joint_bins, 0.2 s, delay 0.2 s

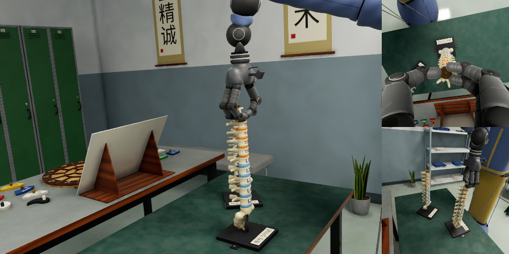R joints 111 6 -105 112 -70 15 134, 589 155 409, 0 0 -100, 47 88 0, 11, tips 0 -19 157, 15 11 157, -15 18 160. Torso joints 795. Base. Camera 304 1236 596, 39 -90 -18, -92 -38 -7

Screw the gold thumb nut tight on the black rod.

128 128 128 128 128 128 128 19 128 118 132 128 131 129 128 140 134 128 128 128 128
